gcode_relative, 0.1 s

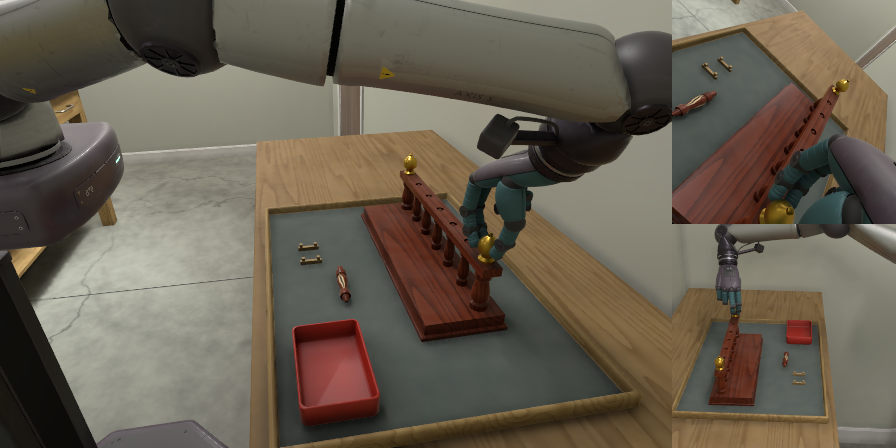R 643 -156 990, 0 0 -100, -16 99 0, 18, tips 16 31 123, 24 63 124, 7 65 124, -10 40 63, -21 39 56. Base. Camera 393 -567 1265, 13 87 -48, 99 -16 -2

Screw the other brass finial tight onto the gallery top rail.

G91 G1 X-0.5 Y0.3 Z0.2 A-0.2 B-0.1 C-11.4 S2.8
M100 (ring) 0.0 -0.2 -0.9
M100 (little) -0.2 0.1 -1.1
